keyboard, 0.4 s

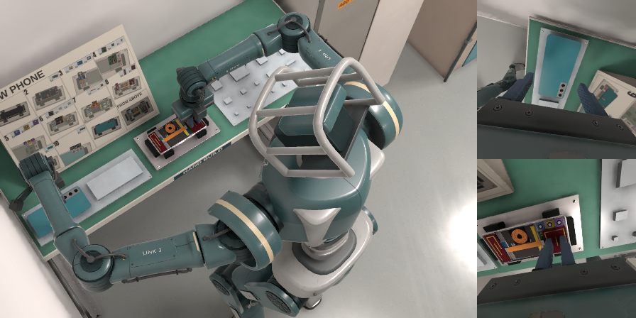R -66 1684 948, 1 100 0, 81 -1 59, 15. L -423 1648 677, 0 100 0, -59 0 80, 88. Base. Camera 1725, 3 90 44, 100 -4 0

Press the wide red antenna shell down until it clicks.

R> d1 f7
